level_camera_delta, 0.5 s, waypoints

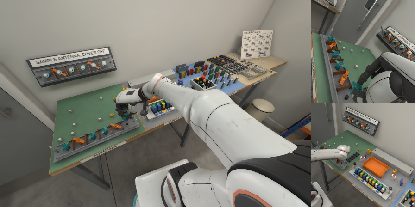R -165 501 410, -19 98 7, -93 -20 30, 3, tips 32 47 177, 30 85 180, 8 57 91, -14 54 84, -30 53 77. Base. Camera 611, 0 71 70, 100 0 0

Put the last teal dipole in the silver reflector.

R498529499500500501497t500503499i500497499m500500500r500500499l501501501 B500500500
